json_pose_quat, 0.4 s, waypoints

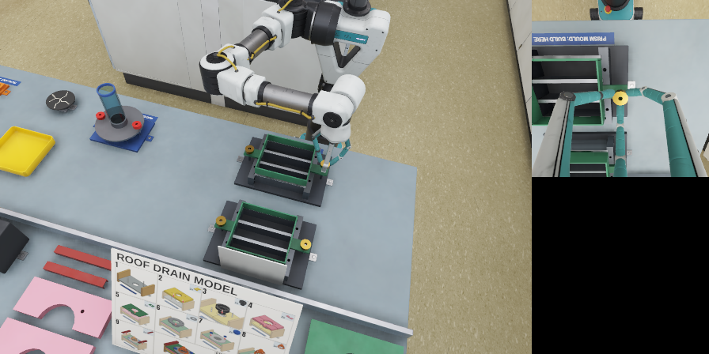R 460 23 943, 1 0 -100, 51 86 0, 24, tips 0 -18 198, 16 9 198, -16 9 198. Base. Camera 1179 -15 1861, -55 -11 -83, -27 96 5
{"arm": {"position": [0.460, 0.023, 0.943], "rotation": [0.003, 0.266, 0.964, -0.001], "gripper": 0.024, "thumb": [0.000, -0.018, 0.198], "index": [0.016, 0.009, 0.198], "middle": [-0.016, 0.009, 0.198]}, "base": [0.000, 0.000, 0.000]}

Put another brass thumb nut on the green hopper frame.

{"arm": {"position": [0.461, 0.023, 0.935], "gripper": 0.009, "thumb": [0.000, -0.011, 0.196], "index": [0.003, 0.003, 0.194], "middle": [-0.001, 0.002, 0.192]}}
